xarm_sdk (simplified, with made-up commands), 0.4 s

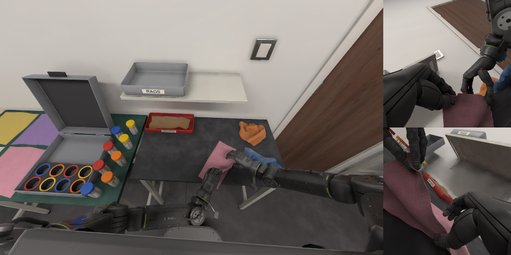R 466 -179 27, 36 42 -83, 54 63 56, 35, tips 13 15 104, 18 63 105, 4 63 105, -11 64 102, -23 65 92. L 385 -110 71, 77 -43 -47, -41 23 -88, 0, tips 12 -34 105, 18 -42 106, 3 -39 106, -10 -38 101, -23 -40 92. Base. Camera 128 3 710, 63 4 -78, 6 -100 0
right.set_servo_cartesian([465.8, -179.4, 26.8, 146.3, -0.1, 139.3])
right.set_gripper_position(366)
right.move_thumb(12.7, 15.5, 104.4)
right.move_index(17.7, 62.5, 105.2)
right.move_middle(3.6, 62.9, 105.3)
right.move_ring(-10.6, 64.2, 101.7)
right.move_little(-22.6, 65.1, 91.7)
left.set_servo_cartesian([384.6, -110.1, 71.3, -117.9, 0.1, -118.9])
left.set_gripper_position(0)
left.move_thumb(12.2, -33.6, 105.1)
left.move_index(18.3, -42.5, 105.6)
left.move_middle(3.5, -39.5, 106.0)
left.move_ring(-9.7, -38.2, 101.0)
left.move_little(-23.1, -39.8, 91.8)
base.move(0.0, 0.0, 0.0)

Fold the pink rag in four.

right.set_servo_cartesian([489.8, -191.7, 27.1, 145.2, -0.2, 142.5])
right.set_gripper_position(368)
right.move_thumb(12.8, 15.4, 104.4)
right.move_index(17.7, 62.6, 105.1)
right.move_middle(3.6, 63.6, 105.3)
right.move_ring(-10.6, 64.0, 101.7)
right.move_little(-22.6, 64.9, 91.7)
left.set_servo_cartesian([390.1, -106.3, 77.0, -117.9, 0.1, -118.9])
left.move_thumb(15.0, -58.7, 93.4)
left.move_index(15.9, -27.0, 98.5)
left.move_middle(4.1, -32.2, 101.4)
left.move_ring(-10.4, -37.6, 100.6)
left.move_little(-23.2, -40.4, 91.8)
base.move(-0.1, 0.0, 0.0)
